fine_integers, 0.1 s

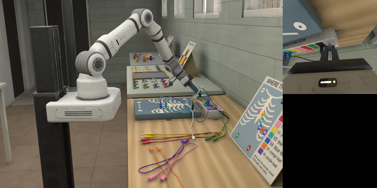R 600 427 871, 69 -8 -72, 14 99 2, 11. Base. Camera 410 -1461 1312, -8 97 -23, 100 7 -3
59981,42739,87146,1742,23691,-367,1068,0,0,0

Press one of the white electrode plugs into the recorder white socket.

60012,42736,86287,1735,23837,-364,0,0,0,0
